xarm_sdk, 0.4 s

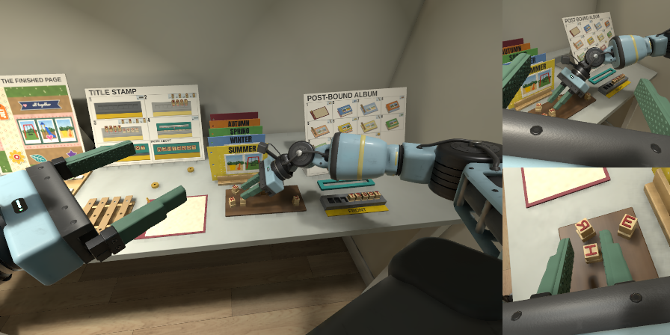R 585 -224 870, 34 69 -64, 90 -44 0, 29. L 419 -11 1161, 38 -92 -7, -92 -37 -9, 110. Base. Camera 187 -39 1328, 68 -35 -64, -46 -89 0
right.set_servo_cartesian([585.3, -223.7, 869.9, -179.8, -50.1, 63.6])
right.set_gripper_position(222)
left.set_servo_cartesian([418.6, -11.3, 1160.6, -127.7, -83.3, -120.4])
left.set_gripper_position(850)
base.move(0.0, 0.0, 0.0)

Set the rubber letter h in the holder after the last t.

right.set_servo_cartesian([590.1, -217.0, 852.3, -179.0, -50.1, 63.0])
left.set_servo_cartesian([418.6, -11.3, 1160.6, -127.7, -83.3, -120.3])
base.move(0.1, -0.2, 0.0)
